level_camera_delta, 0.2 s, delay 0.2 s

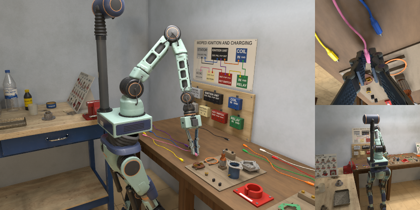R 198 552 1187, 13 94 -32, 93 0 36, 11. Base. Camera 599, 0 25 97, 100 0 0

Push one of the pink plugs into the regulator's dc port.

R570424530500500500489 B500500500
